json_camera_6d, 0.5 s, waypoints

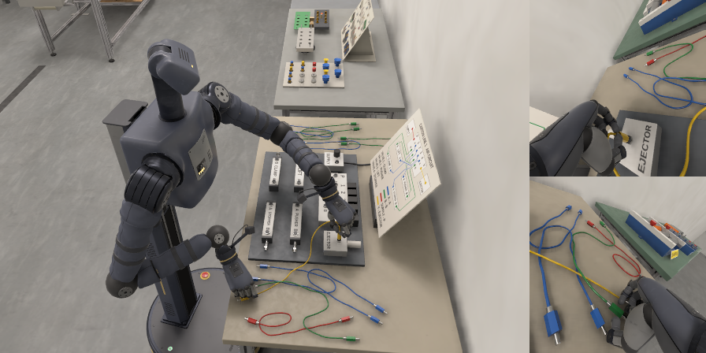R -48 374 1475, 19 68 70, 46 57 -68, 12, tips 17 28 107, 18 67 108, 6 43 74, -10 40 66, -21 39 59. L 258 197 1535, 12 76 64, -62 -45 64, 0, tips 18 -37 106, 19 -56 107, 6 -45 62, -10 -43 56, -22 -42 51. Base. Camera 1250, -4 -75 -66
{"right": {"position": [-0.048, 0.374, 1.475], "rotation": [0.864, -0.458, 0.208, 0.464, 0.568, -0.679], "gripper": 0.012, "thumb": [0.017, 0.028, 0.107], "index": [0.018, 0.067, 0.108], "middle": [0.006, 0.043, 0.074], "ring": [-0.010, 0.040, 0.066], "little": [-0.021, 0.039, 0.059]}, "left": {"position": [0.258, 0.197, 1.535], "rotation": [-0.780, 0.471, -0.413, -0.615, -0.454, 0.645], "gripper": 0.000, "thumb": [0.018, -0.037, 0.106], "index": [0.019, -0.056, 0.107], "middle": [0.006, -0.045, 0.062], "ring": [-0.010, -0.043, 0.056], "little": [-0.022, -0.042, 0.051]}, "base": [0.000, 0.000, 0.000]}

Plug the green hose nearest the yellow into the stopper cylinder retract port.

{"right": {"position": [-0.048, 0.375, 1.475], "rotation": [0.865, -0.458, 0.207, 0.464, 0.570, -0.678], "gripper": 0.003, "thumb": [0.017, 0.033, 0.106], "index": [0.019, 0.057, 0.108], "middle": [0.006, 0.043, 0.074], "ring": [-0.010, 0.040, 0.066], "little": [-0.021, 0.039, 0.059]}, "left": {"position": [0.258, 0.212, 1.551], "rotation": [-0.780, 0.470, -0.413, -0.616, -0.459, 0.641], "gripper": 0.000, "thumb": [0.018, -0.045, 0.102], "index": [0.021, -0.048, 0.103], "middle": [0.006, -0.045, 0.062], "ring": [-0.010, -0.043, 0.056], "little": [-0.022, -0.042, 0.051]}, "base": [0.000, 0.000, 0.000]}
